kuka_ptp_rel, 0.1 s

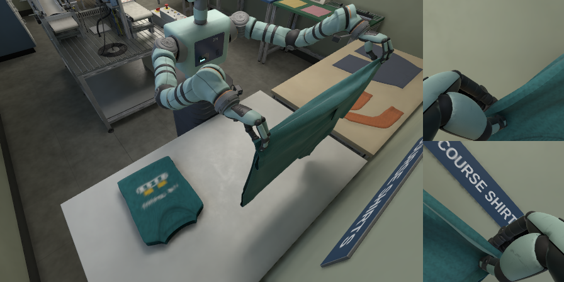R joints 76 46 -10 62 57 -70 28, 723 -350 531, 60 0 -80, 80 0 60, 0, tips 14 35 103, 18 48 105, 4 48 105. L joints 79 40 -17 66 50 -74 41, 728 266 530, 59 0 -81, -81 0 -59, 1, tips 13 -36 103, 17 -49 105, 4 -50 105. Torso joints 315. Base. Camera 884 -634 928, -48 39 -78, 63 78 0

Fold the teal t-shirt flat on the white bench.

R: PTP_REL {A1 1.67, A2 -0.55, A3 -0.38, A4 -2.64, A5 -0.76, A6 1.57, A7 -1.44}
L: PTP_REL {A1 1.34, A2 -0.45, A3 -0.26, A4 -2.45, A5 -0.66, A6 2.00, A7 -1.37}
L: GRIP(0.0)
